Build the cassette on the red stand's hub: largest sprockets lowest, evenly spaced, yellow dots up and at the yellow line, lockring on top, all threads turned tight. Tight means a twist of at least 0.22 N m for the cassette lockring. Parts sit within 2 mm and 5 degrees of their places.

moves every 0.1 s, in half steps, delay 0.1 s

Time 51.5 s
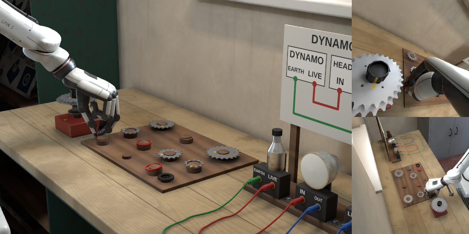C518 R444634640503600501599497517000t522559676i534571677m508571677r486557586l470557577e364523550

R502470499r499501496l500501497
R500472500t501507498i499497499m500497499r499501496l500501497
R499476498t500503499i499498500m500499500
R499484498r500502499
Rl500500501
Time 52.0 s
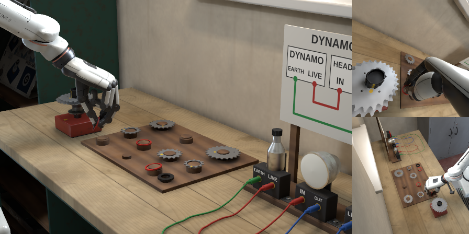C518 R444627640503600501598497517000t522558676i534572678m509572678r486558581l469559573e362523547

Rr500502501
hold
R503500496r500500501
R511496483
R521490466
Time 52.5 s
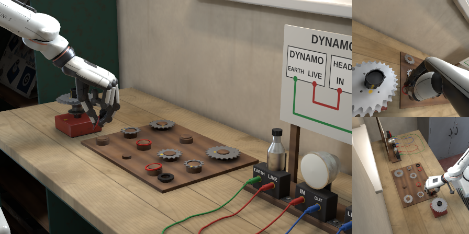C518 R444627639503600501598497517000t522558676i533572678m509572678r486560582l469559574e362523547

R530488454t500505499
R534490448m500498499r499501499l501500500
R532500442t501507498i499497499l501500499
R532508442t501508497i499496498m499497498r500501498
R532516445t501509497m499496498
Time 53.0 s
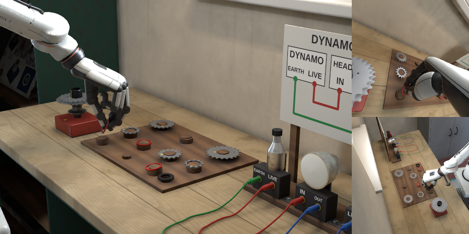C518 R453625626502600501598498517000t522559676i533572678m509572678r485560581l469559574e357524543

R526522452t501510497i499495498l500501499
R519526467m500496498
R510526485r499501499
R506522494
R504520498t501508497i499496498m500497498
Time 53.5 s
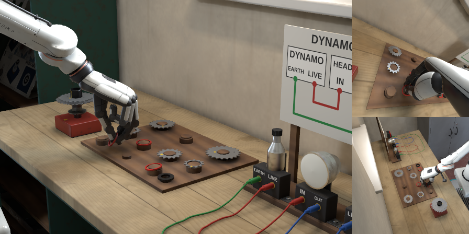C518 R458632617502600501598498517000t522559676i534572678m509572677r486561580l469560573e356524544

R502512499t500504498i499498499m500498499
R500504500t500502499m500499499l501499500
Rt500504499m500498499r500499501l501499501
Rt500506498i499497499l501499500
Rt501507498i499496499m499497499r500500499
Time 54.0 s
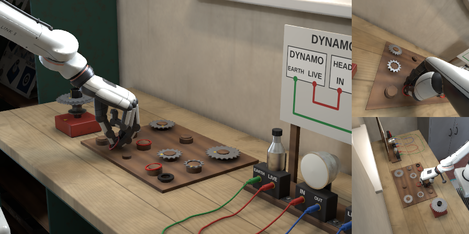C518 R459634617503600500598497517000t522559676i534572678m509572677r485561580l469559573e357524545

Rt501507498r500501499
Rt500500499i500503500m500504500r500500502l501499502
Rt500484501i502517501m501520502r500499505l502496504
Rt500475501i503530502m501526501r500497511l501496508
Rt500473501i500520500m500521500r500498506l501498509
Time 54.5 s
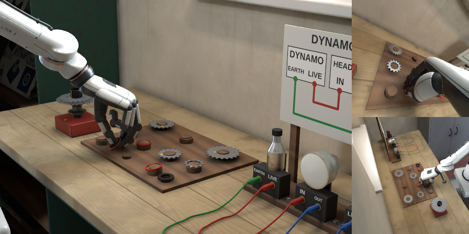C518 R459634617503600500598497517010t522551676i535582678m509584678r486560584l470556576e357524545

Ri498515499m500514499l500501506
Rr500500503l500501504
Rm500504500r500499504
Rm500503501r500500503
Rr500500502
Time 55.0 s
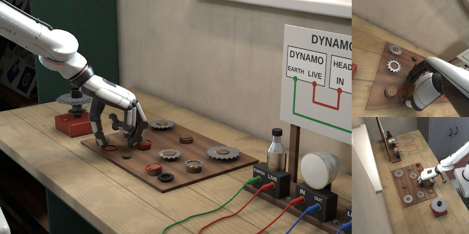C518 R459634617503600500598497517051t522530677i533603678m509601677r486557592l469555585e357524545

Rm500503501r500500501
hold
hold
R502498499m499503501
Rm499504501
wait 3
R501498497m501503500
hold
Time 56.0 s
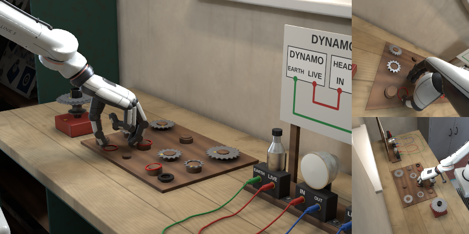C518 R459634617503600500598497517052t521529677i533603678m508603678r486557593l469555585e357524545

R500498500m501503500
R500498500
hold
R500496500m500501500
hold
R499496498m500499500
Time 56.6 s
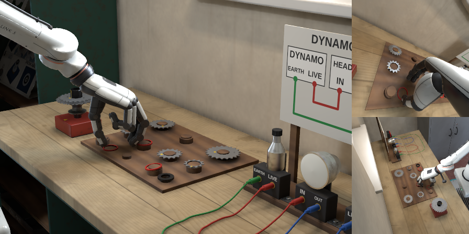C518 R459633617503600500598497517054t521529677i533603678m509606678r486557593l469555585e357524544

R501496497m500498500
R501494497
R500492500
R500490500m500499500
R499488498
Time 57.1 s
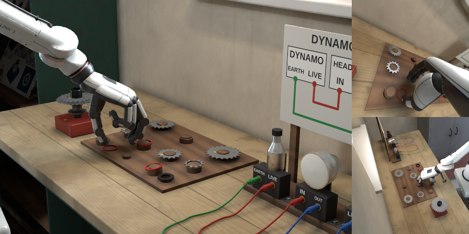C518 R459632617503600500598497517053t521529677i533603678m509604678r486557593l469555585e356524544

R499486498
R500484500
R500488500
R502492499
hold
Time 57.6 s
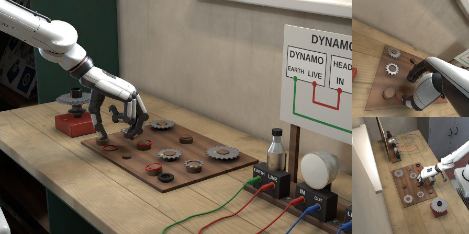C518 R459629617503600500598497517053t521529677i533603678m509603678r486557593l469555585e355524543

R499498498
hold
hold
hold
R493504499t500505500i500495500m500495500
R486508499t500510500i500489500m500490500
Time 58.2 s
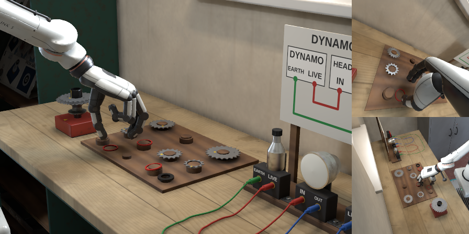C518 R459628617503600500598497517053t521529677i533603678m509603678r486557593l469555585e355524543

R482510500t500505500i500498500m500498500
R484512500t501517496i499492498m499493497r500500497l501501497
R486518499t500502500i500497500m500497500r500500501l501500500
R490520498t499501501r500500501
R495520498t499496501i501501500m500501501
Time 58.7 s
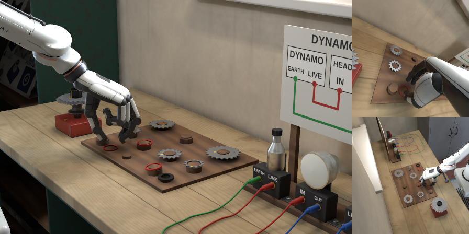C518 R455631617503600500598497517030t522543675i533594677m509595676r486557592l470556583e354524541

R497518499t501516496i499493498m500493498r500500497l500500498
R500510500t500500501i501500500m500499500r500500501l500501500
Rt500497501i500501501r500500501l500500501
Rt499491502l500500501
Rt500494501
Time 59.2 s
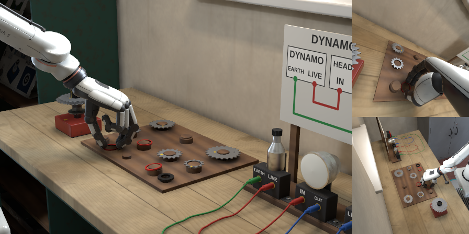C518 R454635617503600500598497517025t522545676i534591678m509591677r486557594l470556584e355524542

Rt500495501
Rt500495501
hold
hold
hold
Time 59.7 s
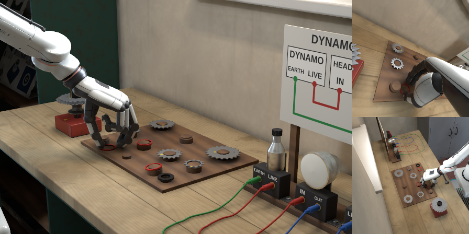C518 R454635617503600500598497517031t521540677i533592678m509592678r486557594l469556585e355524542

Rt500501500i500498500m500498500
Rt500505500i500495500m500496500
Rm500496500
Rt500505500i500495500m500496500
Rt500505500i500495500m500496500
Rt500504500m500496500
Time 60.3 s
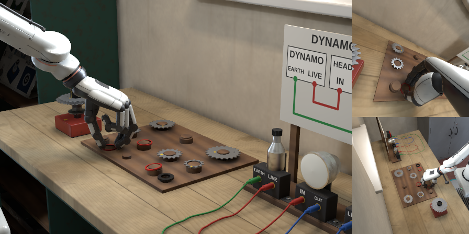C518 R454635617502600500598498517022t521544677i533587678m509588678r486557594l469556585e355524542

Rt500502500i500499500m500499500
Rt501507498i500497499m500497499r500500497l501500498
Rt501512496i499495498m500495497r500500496l501501496
Rt501514496i499494498m499493497r500500496
Rr500500496l501501496
Rr500500496l501501497
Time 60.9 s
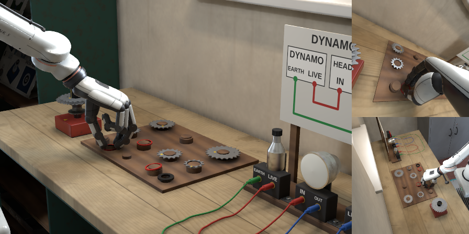C518 R454635617503600501598497517016t521548676i533584678m509586678r486557590l470556581e355524542

Rr500500496l501501497
Rr500501496l500501497
hold
Rr499501496l500501497
hold
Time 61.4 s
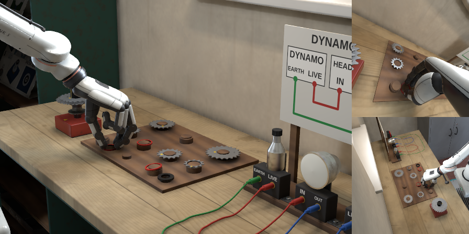C518 R454635617503600501598497517015t521548676i533584678m508585678r486558585l470558577e355524542

Rr499501497l500501497
hold
Rr500502498
R501500502
R500500504
Rt501511497i499495499m500495498r500502499
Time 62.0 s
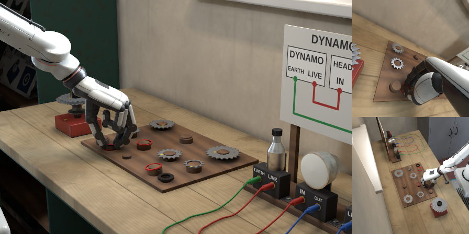C518 R454635617503600500598497517015t521548676i533584678m508585678r486559580l469559573e355524543

Rt501509497i499496498
hold
Rm500496498
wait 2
R500492500
R500480500
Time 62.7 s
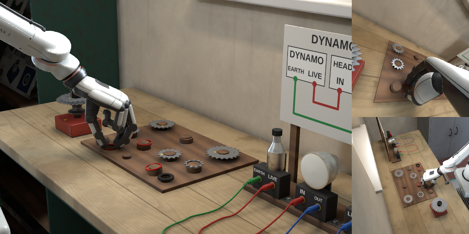C518 R454635618503600500598497517016t521548676i533584677m508585678r486561579l469559573e356524543

R498462501
R496448505502500499500
R488430516505500493500
R480416526509502486500t501511497i499495499m500495498
R470418537514504484500t501513497i499494499m500494498
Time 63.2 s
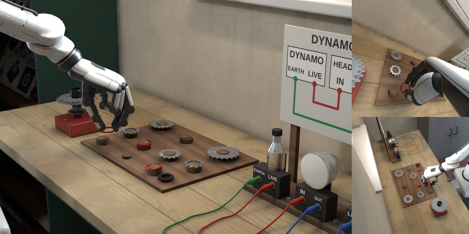C518 R452621621507600503598492517016t521548676i533584677m508585678r486561579l469559573e351525537

R463432545519504481500t501513496i499493498
R458440557517506482500
R453450566515508490500
R453460573512508496500
R451470578507508501500
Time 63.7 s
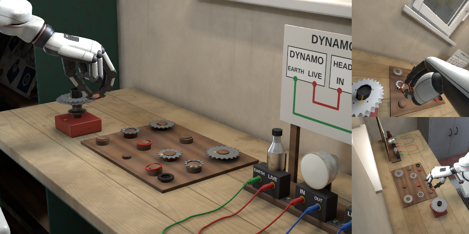C518 R443604634522596517597476509015t521548676i534584678m508585678r486561579l469559573e352528526

R449480584498508505500
R452488584490508512500
R459498576482508517500
R468508563477506517500
R476516544482504512500
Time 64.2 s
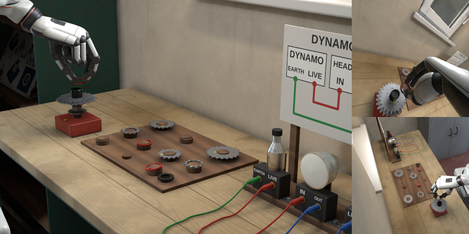C518 R430598655519598511598481500015t521548676i534584678m508585678r486561579l469559572e363524544

R486520525489502508500
R492514511
R497506504
Rt501511497i499495499m500495498
Rt501509498i499496499m500496498
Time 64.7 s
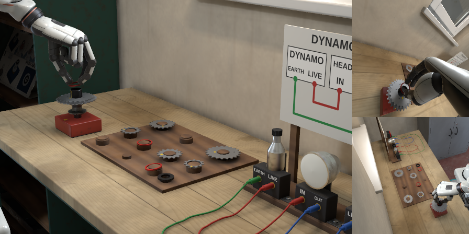C518 R425602662513599501599487500015t521548676i534584678m508585678r486561579l469559573e366523557

R500500500498500501500
hold
hold
R500506491
R499514485502500499500
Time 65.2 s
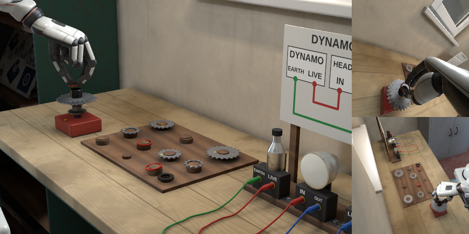C518 R425603662512599500599488500015t521548676i533584678m509585678r486561579l469559572e366524558

R499516489
R500510496
R504504498
R505502497501500502500
R508500498500500504500
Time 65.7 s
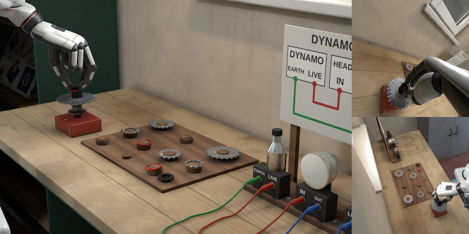C518 R425606661512599500599488500015t522548676i533584678m509585678r486561579l469559572e366523557

R510498497499500507500
R511500499499500512500t501511496i499496498m500496498
R510500497500500513500t501513496i499495498m500496498
R505500497501500511500t501515495m500495498
R502500499502500508500
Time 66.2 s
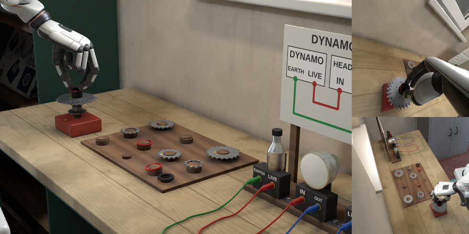C518 R426606661503600500600497500015t522547677i533583677m509584677r486561579l469559573e366524558

hold
Rt501509497i500496499m500497499
hold
Rt501510497
hold
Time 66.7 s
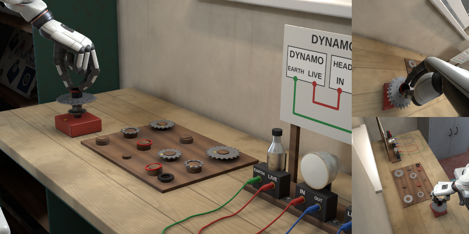C518 R426606661500600501600500500015t521547676i534583678m509584677r486561579l469559572e366524558

R501498497t500498500i500508501m500508501r499499502l501499502
Rt500474502i501530502m501528502r500498505l501497508
Rt500457501i500538502m500535502r500495510l501498506
Rt500461500i499529500m500535499r500497511l501498509
Ri499520498m500521498
Rr500501504l501499504
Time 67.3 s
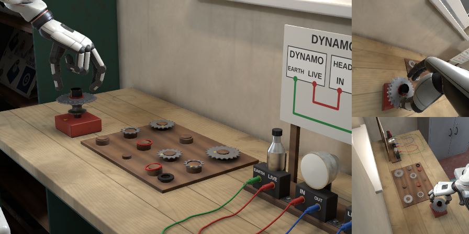C518 R426606661500600501600500500088t521510678i534619680m509620679r486556589l470556580e366524558

Rm500503500r500500502l500500502
Rr500500501l500500501
Ri500501500
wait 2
R501494497
R504480495
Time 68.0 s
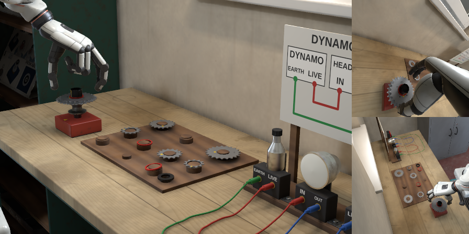C518 R426606661500600501600500500106t521503677i534630678m509630678r486557594l470556585e366524558

R513466491500502500500
R534468475507512496500
R555480459513522491500
R563492453517526489500
R563498453517528489500
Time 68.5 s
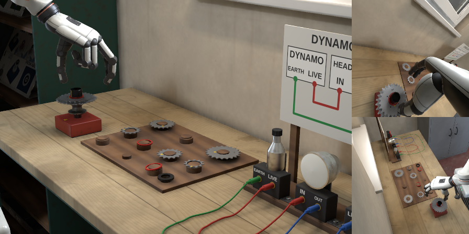C518 R434600656503600506600497491106t521503677i534630678m509630678r486557594l470556585e365523554

R563500453516530487500
R566502454516530487500
R572504448514532488500
R580506446510532490500
R582510445507532492500
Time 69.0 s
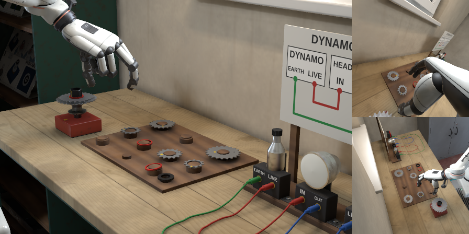C518 R453600644517597519593491463106t521503677i534630678m509630678r486557594l470556585e364523550

R586510445503532494500
R588512444502528495500
R590514443500524496500
R588514444498518496500
R588516444498514496500
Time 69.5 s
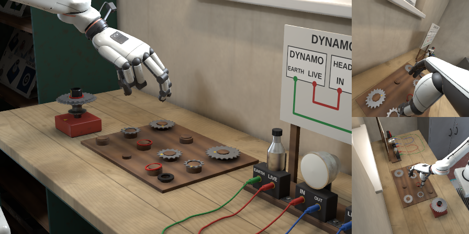C518 R480604628525595517579490439106t521503677i534630678m509630678r486557594l470556585e369524556

R590518443496510497500
R589520446493504499500
R588522448490502503500
R590524448489502508500
R592528447488502516500
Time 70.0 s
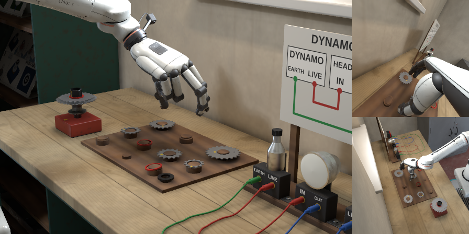C518 R502609615524596511575489435106t521503677i534630678m509630678r486557594l470556585e380525563

R588532448488500520500
R587540451489500522500
R578546456491500521500
R552542470494500514500
R526534484
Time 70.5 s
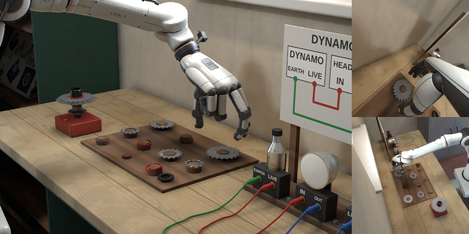C518 R526621600502600500576499435106t521503677i534630678m509630678r486557594l470556585e404535571

R510520493
R503512496499500498500
hold
R500498500
hold
hold
